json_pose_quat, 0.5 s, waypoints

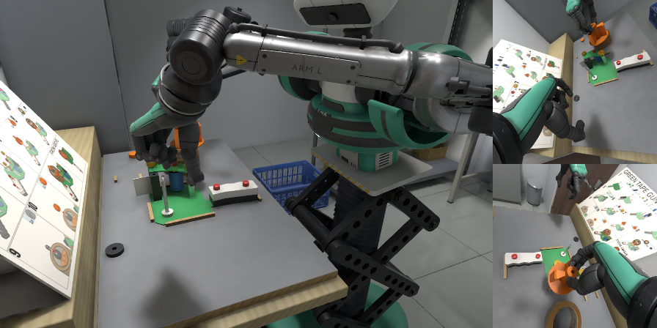R 458 -103 205, -10 8 -99, 66 75 0, 19, tips 15 28 124, 24 63 125, 6 63 125, -10 43 56, -22 42 51. L 526 199 212, 1 -1 -100, -35 94 -1, 37, tips 15 -11 113, 15 -83 114, 7 -44 74, -10 -40 66, -21 -39 60. Base. Camera 587 643 440, -33 -84 -43, -93 36 -1
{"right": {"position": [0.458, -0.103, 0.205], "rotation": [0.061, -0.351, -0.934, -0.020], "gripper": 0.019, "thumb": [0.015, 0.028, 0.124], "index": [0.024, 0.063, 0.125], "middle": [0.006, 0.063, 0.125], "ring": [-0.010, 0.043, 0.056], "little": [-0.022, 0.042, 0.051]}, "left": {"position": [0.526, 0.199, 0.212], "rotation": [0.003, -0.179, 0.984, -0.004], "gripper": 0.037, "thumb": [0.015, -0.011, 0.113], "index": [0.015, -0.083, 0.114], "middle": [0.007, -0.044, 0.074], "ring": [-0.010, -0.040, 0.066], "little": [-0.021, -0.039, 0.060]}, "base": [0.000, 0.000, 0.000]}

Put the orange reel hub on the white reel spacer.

{"right": {"position": [0.532, 0.010, 0.195], "rotation": [0.053, -0.536, -0.842, -0.033], "gripper": 0.005, "thumb": [0.017, 0.048, 0.118], "index": [0.022, 0.053, 0.122], "middle": [0.006, 0.053, 0.122], "ring": [-0.010, 0.042, 0.056], "little": [-0.021, 0.041, 0.051]}, "left": {"rotation": [0.003, -0.180, 0.984, -0.005], "thumb": [0.014, -0.011, 0.113], "middle": [0.007, -0.044, 0.075], "ring": [-0.010, -0.040, 0.065], "little": [-0.021, -0.039, 0.059]}}
